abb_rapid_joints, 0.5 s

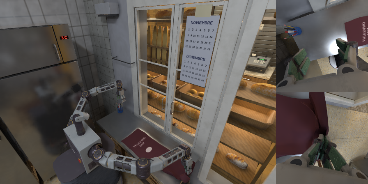R joints 109 68 -123 60 -94 77 5, 581 -749 712, 0 -31 -95, -22 -93 30, 3. L joints 124 35 -112 67 116 -100 29, 660 269 973, 0 0 -100, 0 -100 0, 90. Torso joints 89. Camera -208 -1002 1944, 59 64 -50, 72 -69 -4
T_ROB_R: MoveAbsJ [108.9,67.9,-123.1,60.2,-94.1,77.3,5.4], vmax, fine, tool0;
T_ROB_R: g_MoveTo 2.6;
T_ROB_L: MoveAbsJ [124.4,35.2,-112.0,67.3,115.7,-99.7,29.2], vmax, fine, tool0;
T_ROB_L: g_MoveTo 90.4;
Set_torso [88.6];

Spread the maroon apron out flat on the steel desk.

T_ROB_R: MoveAbsJ [98.8,63.2,-124.3,47.9,-96.1,66.1,-3.3], vmax, fine, tool0;
T_ROB_R: g_MoveTo 4.8;
